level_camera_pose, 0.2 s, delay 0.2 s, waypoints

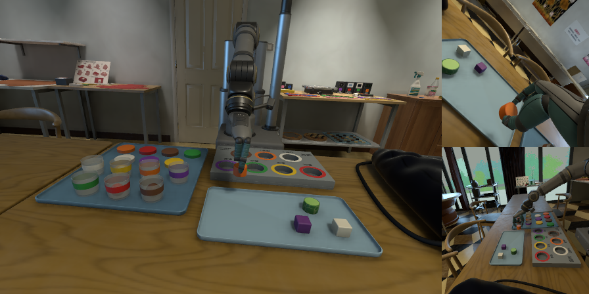R 54 204 428, 1 100 0, -10 0 -100, 14, tips 13 21 104, 13 59 105, 5 36 54. Base. Camera 299, 2 36 93, 100 -4 0
R514551357501600500490500400014t500500500i500500500m500500500 B500500500

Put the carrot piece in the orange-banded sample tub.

R485550366500600500468500405001t500508498i501492498 B501500500
